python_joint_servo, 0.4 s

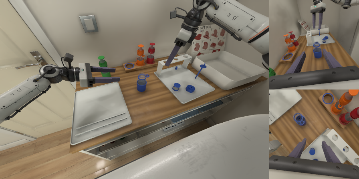R joints 96 63 -77 86 -85 98 -17, 515 -377 1063, 15 13 -98, 66 -75 0, 66. L joints 67 32 -71 83 -51 44 -64, 538 -60 1030, 7 -94 -32, -100 -7 0, 72. Torso joints 376. Base. Head -20 49. Camera 143 -27 1342, 62 -23 -75, -34 -94 0
right.servo_j([1.672, 1.093, -1.339, 1.497, -1.483, 1.705, -0.295])
right.gripper.move(0.066)
left.servo_j([1.175, 0.564, -1.241, 1.452, -0.897, 0.776, -1.113])
left.gripper.move(0.072)
torso.move(0.376)
base.move(0.000, 0.000, 0.000)
head.move(-0.351, 0.849)

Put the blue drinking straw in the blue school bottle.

right.servo_j([1.676, 1.213, -1.313, 1.284, -1.540, 1.752, -0.476])
right.gripper.move(0.022)
left.servo_j([1.181, 0.574, -1.351, 1.618, -1.029, 0.538, -0.930])
